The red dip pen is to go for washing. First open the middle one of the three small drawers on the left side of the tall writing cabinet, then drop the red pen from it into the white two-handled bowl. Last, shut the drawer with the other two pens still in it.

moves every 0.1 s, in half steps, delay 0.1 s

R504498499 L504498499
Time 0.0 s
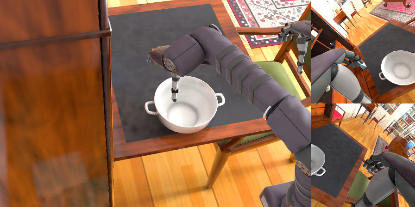C555 R623737465500600500476500597114t515476637i521609641m504609641r487610636l472611618e716680404 L526736434500600500524500403114t515524637i521391641m504391641r487390636l472389618e596682346

Lm500502500
Li498500500m500520499r500512501l500503502
Li496500500m500553482r501549491l498528508
Li495500500m502565459r502571464l501567494
Li496500500m503549444r504560438l505575460
Lr503529451l507546439
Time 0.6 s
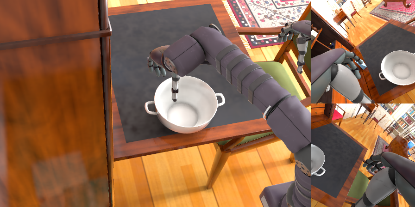C555 R623737465500600500476500597114t515476637i521609641m504609641r487610636l472611618e716680405 L526736434500600500524500403087t515525637i516391641m505454611r489454613l471441621e596682346

Lr501506472l504512454
Lm500501495r500499490l502498480
Lt500499500i500501500m500500498r500499495l501498494
L496504499499500502500t500489502i500512500
L484518502494500508500t500487502i500512500
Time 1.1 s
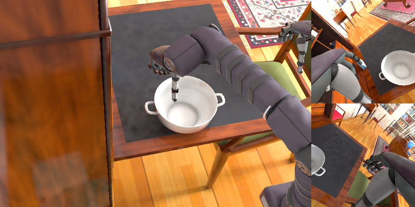C555 R623737465500600500476500597114t515476637i521609641m504609641r487610636l472611618e716680404 L526736434500600500524500403081t515524637i515391641m507465580r491468571l478468563e596682346

L465538509488502516500t500485502i500512500
L450556516484502523500i500512500
L437570521479502529500i500512499
L429582521477502531500i500512494
L426588524476502534500t500496497i500512486
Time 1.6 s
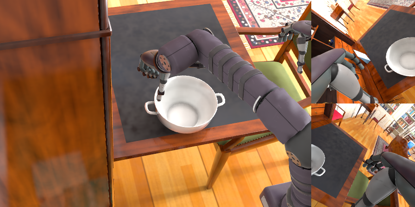C555 R623737465500600500476500597114t515476637i521609641m504609641r487610636l472611618e716680404 L515747437486598489524493403052t515506641i515414640m507465580r491468571l478468562e593683352

L423590523475502536500t500492496i500512484
L424590525475504536500t500488490i500511489
R503498497 L423590523475504536500t499489485i500511495
L423590523475504536500t499489486i500510499
L421592524475504536500t500488491i501505500
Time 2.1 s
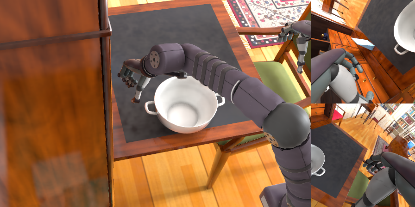C555 R623737465500600500476500597114t515476637i521609641m504609641r487610636l472611618e716680404 L497766441463588471526480405029t515493627i515433623m507465580r491468571l478468562e584687366

L422592525475504536500t500489496i500504500
L421592524476504535500t501494499i500501500
L421592524476504535500t500496499i501507497m500500498r500500498l500500499
L421592524475504536500t500499500i500501500m499500500r500500499l500501500
L425588522476504535500t500499500m500500501
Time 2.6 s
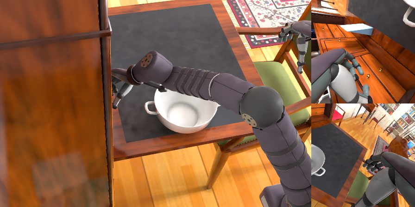C555 R623737465500600500476500597114t515476637i521609641m504609641r487610636l472611618e716680404 L478786446442569457530469410012t515480621i516440621m507465579r491468570l478468562e576696384

L429582521478504533500t500497500i500503500m500500501
L442566516483504528500t501489498i502511495m500500496r500499497l500499498
L456550512487502522500t500497500i500502499m500500499r500500501l500499500
L472528505492502515500t500502501i499495502m500500501l500500501
L486512502
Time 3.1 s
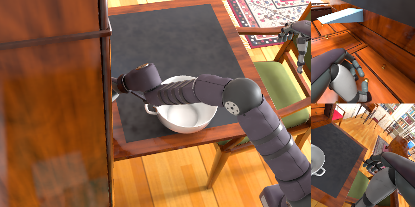C555 R623737465500600500476500597114t515476637i521609641m504609641r487610636l472611618e716680404 L464801450429550449536463414004t516473621i517444620m507465578r491468569l478468562e570711401

hold
hold
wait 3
L504496499
L503494497
hold
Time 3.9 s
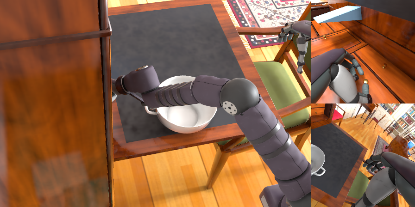C555 R623737465500600500476500597114t515476637i521609641m504609641r487610636l472611618e716680404 L463801450428547449536463414011t515478622i516439623m507465580r491468570l478469563e569713403

hold
L504496499
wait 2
L488502495
L475508492
L463510487
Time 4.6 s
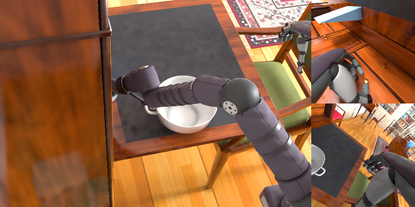C555 R623737465500600500476500597114t515476637i521609641m504609641r487610636l472611618e716680404 L462801450428547450536463414011t515478622i516439623m507465580r491468570l478469563e569713403

L463510487
L465506487
L473506491
L482500495
hold
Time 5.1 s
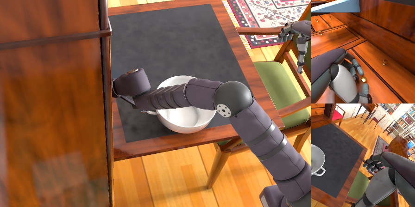C555 R623737465500600500476500597114t515476637i521609641m504609641r487610636l472611618e716680404 L455804447428547449536463414011t515478622i516439623m507465580r491468570l478469563e566718404

hold
hold
Lt501495500i501505500
hold
Li501505500
Li500505500
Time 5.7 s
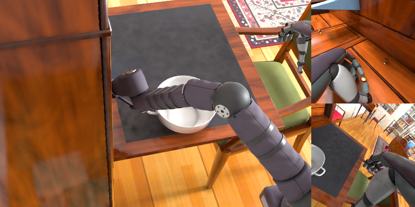C555 R623737465500600500476500597114t515476637i521609641m504609641r487610636l472611618e716680404 L453804447428547449536463414006t516474622i516442623m507465580r491468570l478469563e565719404

Lt500499500i500505500
Lt500503499i500501499
L501498498t500498499i501504497m500500499r500500498l500500499
Lt501493497i502508494m500500496r500500496l500500497
L504498499t501490497i502511494
L519496501m500500496r500500496l500500497
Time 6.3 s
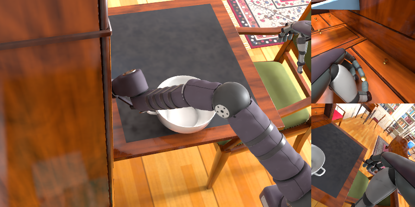C555 R623737465500600500476500597114t515476637i521609641m504609641r487610636l472611618e716680404 L453804447428547449536463414001t516472621i517446622m507465577r491468567l478469561e565719404

L537496506t501490497i502512495m500500496r500499496l500499497
L559496513m500500496l500499497
L578496518m500500496r500499497l500499497
L591496521500498500500m500500496r500499497l500499497
L602496524
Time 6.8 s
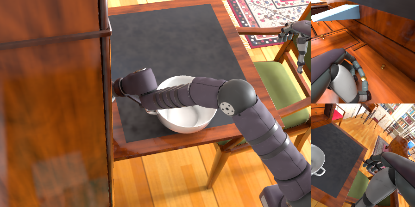C555 R623737465500600500476500597114t515476637i521609641m504609641r487610636l472611618e716680404 L463804450428547450536463414001t516471621i517446623m507465571r491467562l478467556e568715404

L604498525m500499497r500499497l500499497
L606498525
L604498523m500498498r500499498l499499498
L602496524
L595496522m500498499r499498499l499498499
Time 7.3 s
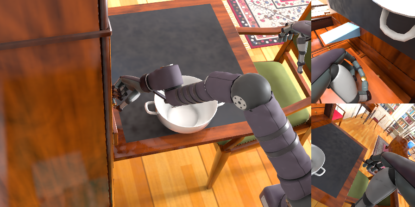C555 R623737465500600500476500597114t515476637i521609641m504609641r487610636l472611618e716680404 L485804455428548449536463414001t516471622i517446623m507464567r491465558l477466552e576707403

L584498519
L566498515
L548498510
L530496504
L517496502
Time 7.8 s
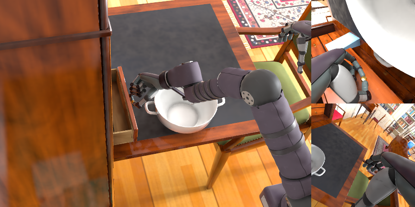C555 R623737465500600500476500597114t515476637i521609641m504609641r487610636l472611618e716680404 L499804459428548449536463414002t516471622i517446623m507462566r490463558l477464552e581704403

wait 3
Lt501493497i502509495
Lt500497499i500503499
L501498498t500501500i500499500
Lt499504500i499497500
Lt500506500i500496499
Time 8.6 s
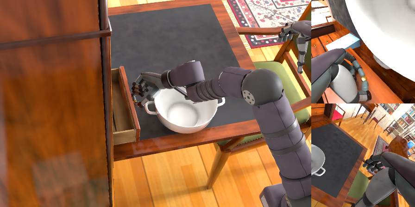C555 R623737465500600500476500597114t515476637i521609641m504609641r487610636l472611618e716680404 L501804459428548449536463415003t516472622i517445623m507462566r490463558l477464552e581703404

Lt499506500i499494500m500502506r500502505l501502504
Lt500502500i499496500m500503509r501504508l501504507
Lt500499500m500503509r501504508l501503508
L504496499m500500507r500501506l500501506
L511492501504498499500m500500505r500501505l500500504
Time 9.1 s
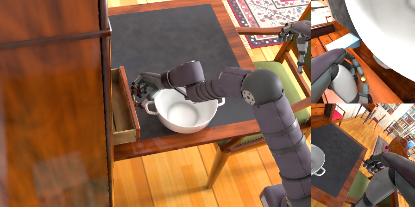C555 R623737465500600500476500597114t515476637i521609641m504609641r487610636l472611618e716680404 L501804459428548449536463415010t516477622i516439623m507465574r491467565l478468558e581703404

L520486505509494495500
L531476508519488493500l500501501
L536466509525482491500m500500501
L531460508529476492500
L522460506531472492500
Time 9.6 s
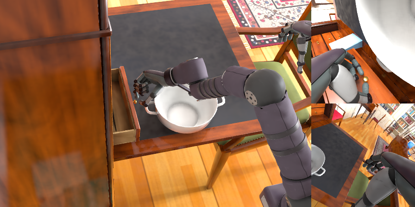C555 R623737465500600500476500597114t515476637i521609641m504609641r487610636l472611618e716680404 L505801460433555449540469414009t516476622i516439623m507465579r491468570l478468562e583701401

L509462502531470492500
L502464499531468494500
L498464499531468494500
L496462499531468494500
L491460496531466494500
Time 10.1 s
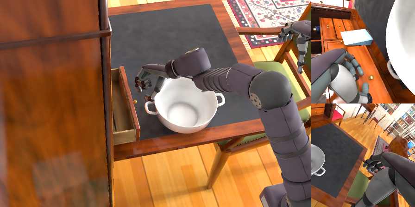C555 R623737465500600500476500597114t515476637i521609641m504609641r487610636l472611618e716680404 L508795461448570451557486419009t516476622i516439623m507465580r491468570l478469562e584697397

L486460495531466494500
L482464495531464494500
L479466493531464494500
L475470492529464494500
L473476491528462495500
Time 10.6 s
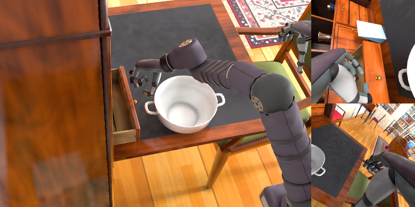C555 R623737465500600500476500597114t515476637i521609641m504609641r487610636l472611618e716680404 L505788461465583458576500435009t516476622i516439623m507465580r491468570l478469562e584695393

L468482490528462495500
L466488489526462495500
L461492486526460495500
L456496485524460496500
L452498484524460496500
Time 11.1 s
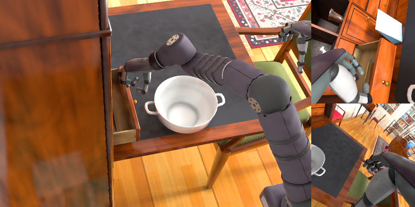C555 R623737465500600500476500597114t515476637i521609641m504609641r487610636l472611618e716680404 L499785460480592468592507460009t516476622i516439623m507465580r491468570l478469562e582697394

L450502483524460496500
L452502482524460498500
L451500480524460498500
L454500482524460498500
L451500480524460498500
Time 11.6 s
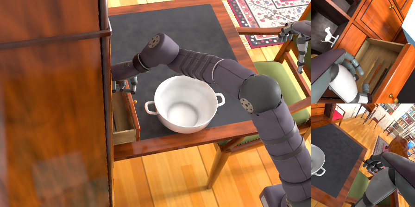C555 R623737465500600500476500597114t515476637i521609641m504609641r487610636l472611618e716680404 L488786457491598481599508491009t516476622i516439623m507465580r491468570l478469562e578701397

L456502483524462498500
L460502484522466498500
L470500488516472500500
L478500489513480501500
L488498495506488500500
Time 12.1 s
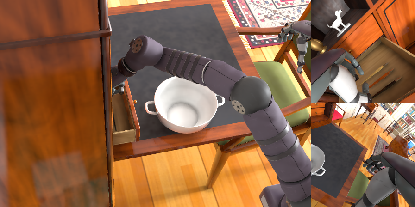C555 R623737465500600500476500597114t515476637i521609641m504609641r487610636l472611618e716680404 L479787454496600496598504519009t516476622i516439623m507465580r491468570l478469562e574706399

hold
hold
hold
L499516496t501497500i501504500
L494538493502500499500t500497499i500503498
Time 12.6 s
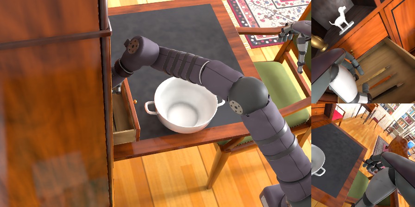C555 R623737465500600500476500597114t515476637i521609641m504609641r487610636l472611618e716680404 L477787454497600499597504525009t516476622i516439623m507465580r491468570l478469562e573707399

L487566491t500497500i500504500e478528510
L483580492t500498499i500503499m500500499r500500499
L486582494501500498500t500499500i500501501m499500500r500499500
L493574496t500498499i501504498m500500499r500499499l500500499
L497558497t500502500i500500501m500500501r500500501l500500501
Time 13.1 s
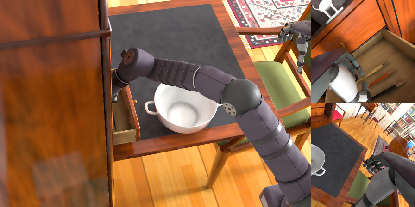C555 R623737465500600500476500597114t515476637i521609641m504609641r487610636l472611618e716680404 L474801453498600499597503525003t516472621i516443622m507465579r491468569l478469562e569712402

L501546498t500501500l500500501
L502534499t500501501l500500501
L501526498
Li500500499
L503506497
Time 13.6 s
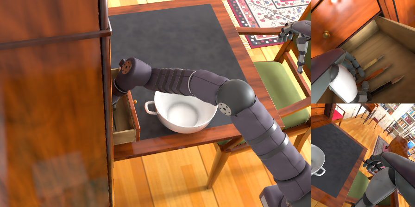C555 R623737465500600500476500597114t515476637i521609641m504609641r487610636l472611618e716680404 L474811453498600500597502525004t516473622i516443623m507466580r491468570l478469563e568717405

hold
hold
hold
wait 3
Li499500501
Lt501495500i500504501
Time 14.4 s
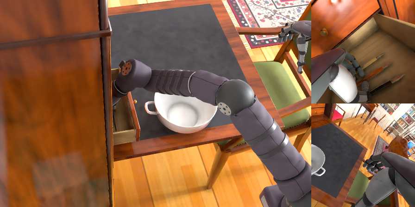C555 R623737465500600500476500597114t515476637i521609641m504609641r487610636l472611618e716680404 L474812453498600500597502525003t516473622i517443622m507466580r491468570l478469563e568717405

hold
Li501505500
Li501506499
Li501506499
Lt500499500i501506500
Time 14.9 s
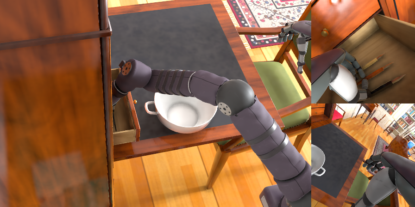C555 R623737465500600500476500597114t515476637i521609641m504609641r487610636l472611618e716680404 L474812452498600500597502525000t517468622i517448623m507466580r491468570l478469563e568717405

Lt499502499i500501499
Lt500498498i500502498m500499498r500500498l500499498
Lt500496498i500503497m500500496r500500496l500500497
L502494499m500500496l500500497
L502486499t501495498i501504498m500500496r500500496l500500497
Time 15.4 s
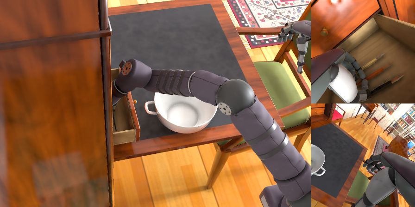C555 R623737465500600500476500597114t515476637i521609641m504609641r487610636l472611618e716680404 L474812453498600500597502525000t517469621i517450622m507465577r491468567l478468561e568717405

L502478499m500500496r500499496l500499497
L502470499m500500496l500499497
L502466499m500500496r500499497l500499497
L502468499m500500496r500499497l500499497
hold
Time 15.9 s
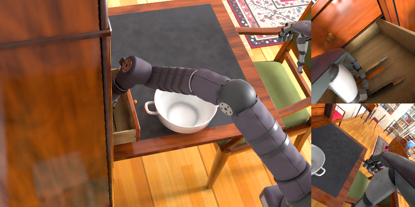C555 R623737465500600500476500597114t515476637i521609641m504609641r487610636l472611618e716680404 L474808453498600500597502525000t517469621i518450622m507465570r491467562l478467556e568715404

Lm500499497r500499497l500499497
hold
hold
L504478499501502502500m500498498r500498499l499498499
L508456500
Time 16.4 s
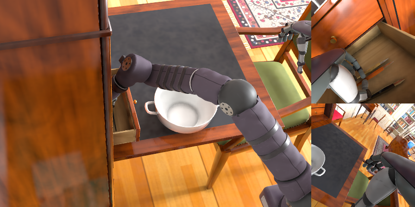C555 R623737465500600500476500597114t515476637i521609641m504609641r487610636l472611618e716680404 L474806453498600500597502525000t517469621i518450622m507464567r491466559l478466552e569715403

L517426502500504500500
L530410504500506500500
L552408509499512498500
L576422514499518498500
L598448519499524498500e541436452
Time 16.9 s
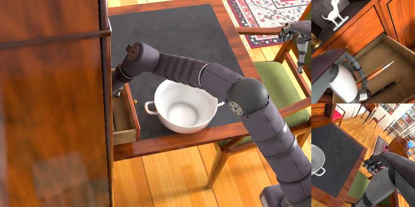C555 R623737465500600500476500597114t515476637i521609641m504609641r487610636l472611618e716680404 L479790454498600500598502519000t517469621i518450622m507462565r491464558l477464552e573707399

L614472523500528500500e540442450
L623490525500528500500
L627500525499526498500
L630502527499526498500
L629502525499526498500
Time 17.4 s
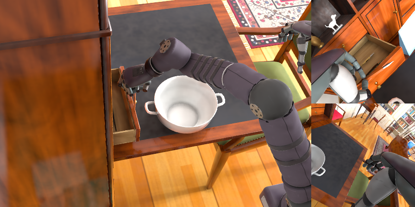C555 R623737465500600500476500597114t515476637i521609641m504609641r487610636l472611618e716680404 L504786459498600500600502500000t517469621i518450622m507462565r491464558l477464552e582694388

L627502525499526498500
L627504525499524498500
L627506525499526498500
L625510524501528498500
L614526523501528498500
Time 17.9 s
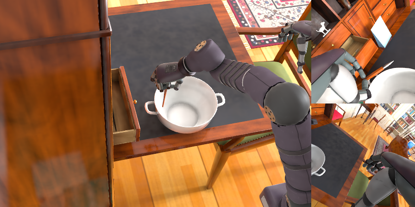C555 R623737465500600500476500597114t515476637i521609641m504609641r487610636l472611618e716680404 L531787465499600500598501481000t517469621i518450622m507462565r491464558l477464552e588688381

L599544521499524498500
L575568515499518498500
L550580507499514498500
L525574501
L512558499
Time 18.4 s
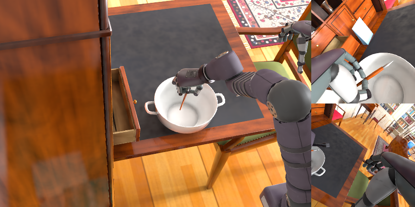C555 R623737465500600500476500597114t515476637i521609641m504609641r487610636l472611618e716680404 L549800469499600500594500466000t517469621i518450622m507462565r491464558l477464552e590688383

L504534499502502499500
hold
hold
hold
hold
L501512498
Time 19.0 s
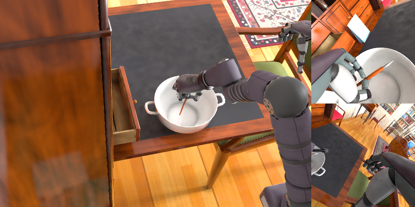C555 R623737465500600500476500597114t515476637i521609641m504609641r487610636l472611618e716680404 L549806469500600501593500464000t517469621i518450623m507462565r491464558l477464552e589690387

L501528498
L501548498
L502560499
L503568497
L503568497
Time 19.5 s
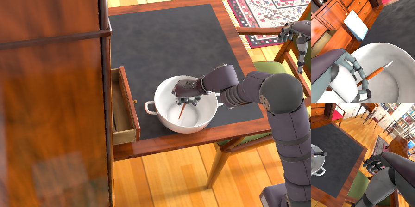C555 R623737465500600500476500597114t515476637i521609641m504609641r487610636l472611618e716680404 L549814469500600500593500464000t517469621i518450623m507462565r491464558l477464552e588692391

L501556498
L501542498
L502522499
hold
hold
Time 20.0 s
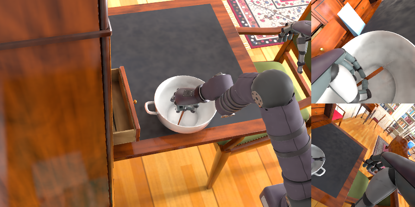C555 R623737465500600500476500597114t515476637i521609641m504609641r487610636l472611618e716680404 L549825469500600500593500464000t517469621i518450623m507462565r491464558l477464552e585697398

hold
L502496499t500496499i500503499
L502490499t500499500i500501500
L500470500497502503500t500501500i500499500
L498448501493504506500t500504500i500497500
L496418499486506510500t500506501i500494499
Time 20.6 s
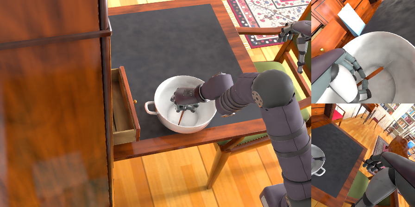C555 R623737465500600500476500597114t515476637i521609641m504609641r487610636l472611618e716680404 L549823469500600500593500464000t517469621i517450623m507462565r491464558l477464552e586697398

L492396500482506511500t499506500i499492500m500502506r500502505l501502504
L478390504477508515500m500503509r500504508l501504507
L462400506472510518500m500502510r500504508l501503507
L449430512466512522500m499500508r500501506l500501506
L444458515465514524500r500500504l500501504
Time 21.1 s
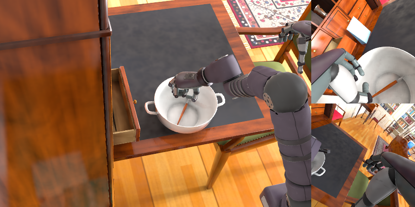C555 R623737465500600500476500597114t515476637i521609641m504609641r487610636l472611618e716680404 L545803469490599487591504459008t516476621i516441623m507465574r491468565l478468558e590691391

L434484518463514525500m500500503r500500503
L424496519462514527500m500500502
L418504518462514527500
L416506519464514526500
L426508516464514526500
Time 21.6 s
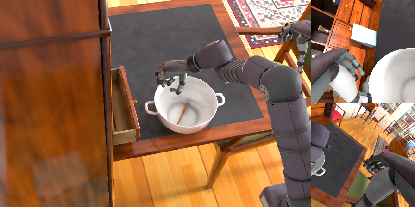C555 R623737465500600500476500597114t515476637i521609641m504609641r487610636l472611618e716680404 L529798472470588463585507448008t516476621i516441623m506465579r491468570l478469562e591697403

L431510513464514526500
L429516505466514526500
L422522496471514522500
L431522490476510519500
L451518488483508513500
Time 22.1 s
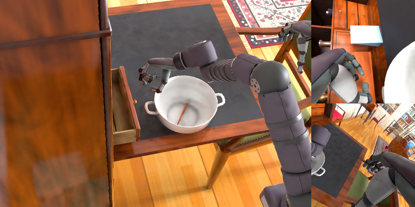C555 R623737465500600500476500597114t515476637i521609641m504609641r487610636l472611618e716680404 L511801473451569446578507438008t516476621i516441623m506465580r491468570l478469562e589709415

L475508492
L490502494
hold
hold
hold
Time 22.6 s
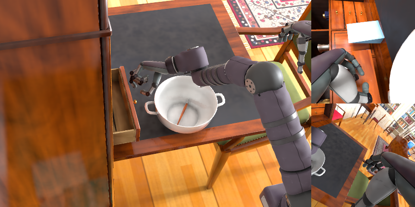C555 R623737465500600500476500597114t515476637i521609641m504609641r487610636l472611618e716680404 L504803472445562443576507435008t516476621i516441623m506465580r491468570l478469562e588712418

hold
L491498496
L479498493
L464498489
L455496485
L439496481
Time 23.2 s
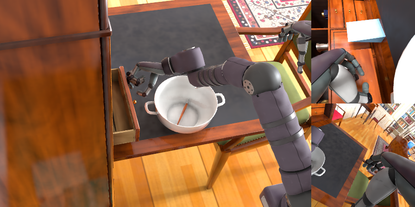C555 R623737465500600500476500597114t515476637i521609641m504609641r487610636l472611618e716680404 L500803471445562443575506435007t516476621i517442622m506465580r491468570l478469562e586713418

L425496477i499498500
L412496474
L407496471501500502500i499498501
L403496472i499498501
L403496472i499498501
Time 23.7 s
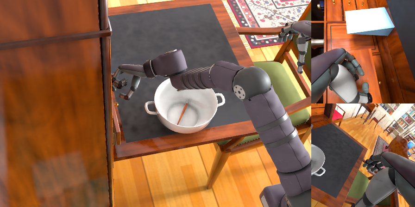C555 R623737465500600500476500597114t515476637i521609641m504609641r487610636l472611618e716680404 L483803467445561443575506435008t516476621i516441622m506465580r491468570l478469562e580717417

L403496472i499498501
L405496472i499497501
L414496474
L425496477
L443496482i499498501
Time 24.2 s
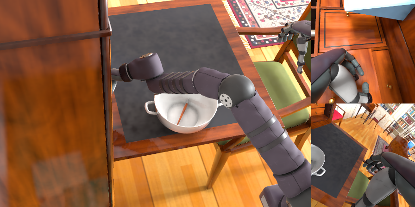C555 R623737465500600500476500597114t515476637i521609641m504609641r487610636l472611618e716680404 L463803461445561443575506435008t516476621i516440623m506465580r491468570l478469562e572725416

L459496486
L475496490
L486498494
L493496496
L495496497i499500500
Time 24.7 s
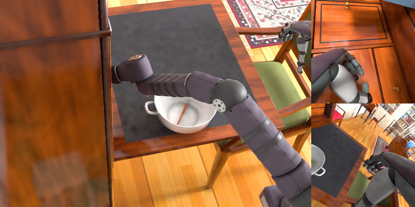C555 R623737465500600500476500597114t515476637i521609641m504609641r487610636l472611618e716680404 L455803459445561443575507434009t516476621i516439623m506465580r491468570l478469562e568730415

hold
L497498497
hold
L497496497
L497496497i499500500
